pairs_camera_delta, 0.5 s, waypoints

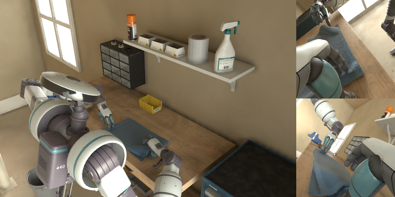R 3 315 1820, -31 33 89, -38 -90 20, 80, tips 22 7 153, 30 108 155, 6 108 155. L -297 190 2092, 6 87 49, -67 -33 67, 56, tips 21 -20 153, 30 -96 155, 6 -97 155. Camera 1255, -3 -86 -50

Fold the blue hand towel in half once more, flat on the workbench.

R: position x=+7 y=-4 z=+8 rotation rx=+1.1 ry=+1.2 rz=+1.2 grip=-1 thumb thumb_x=+0 thumb_y=+0 thumb_z=+0 index index_x=+0 index_y=+0 index_z=+0 middle middle_x=+0 middle_y=+0 middle_z=+0 | L: position x=+57 y=-47 z=-23 rotation rx=-0.2 ry=+0.1 rz=-0.1 grip=-1 thumb thumb_x=+0 thumb_y=+0 thumb_z=+0 index index_x=+0 index_y=-1 index_z=+1 middle middle_x=+0 middle_y=+0 middle_z=+0
